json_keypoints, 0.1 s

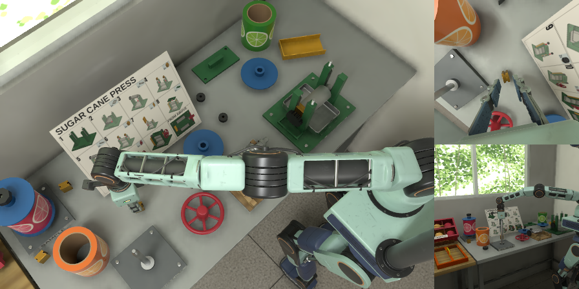R 477 524 862, -1 0 -100, 95 -33 0, 34. Base. Camera 73 539 1982, 32 -25 -91, -64 -77 -1
{"arm": {"points": [477.9, 524.1, 982.1, 451.7, 532.4, 862.2, 502.9, 514.7, 862.0]}, "base": [0.0, 0.0, 0.000]}

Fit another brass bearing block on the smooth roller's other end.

{"arm": {"points": [477.8, 525.3, 981.6, 451.5, 533.3, 861.7, 502.7, 515.7, 861.5]}}
